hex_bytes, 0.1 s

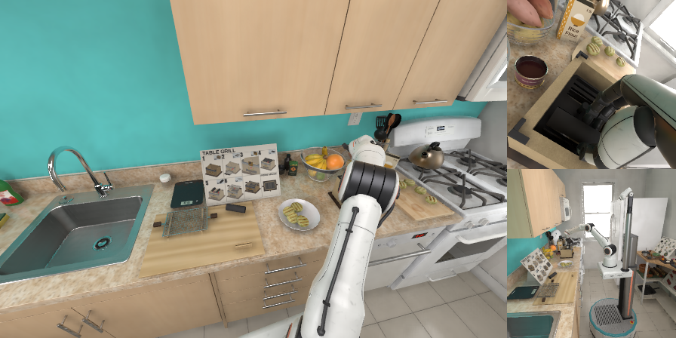R 537 640 709, -11 99 0, 98 11 19, 31, tips 21 41 177, 34 93 178, 8 93 179, -14 61 79, -31 59 72. Base. Camera 760, 0 58 81, 100 0 0

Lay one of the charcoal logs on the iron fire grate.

800800800800800800C03800800800800800800801819804800800800800800800800800800
